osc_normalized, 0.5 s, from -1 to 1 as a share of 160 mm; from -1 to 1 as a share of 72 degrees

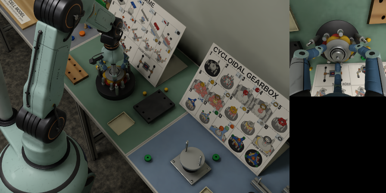R 350 148 94, 0 0 -100, 54 84 0, 67, tips 0 -41 146, 36 21 146, -36 21 146. Base. Camera -164 -708 1265, 37 46 -81, 78 -62 0

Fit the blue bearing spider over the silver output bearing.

[-0.014, 0.175, 0.246, 0.000, 0.000, 0.000, 0.05, 0.000, 0.000, 0.000, 0.000, 0.000, 0.000, 0.000, 0.000, 0.000, 0.000, 0.000, 0.000]
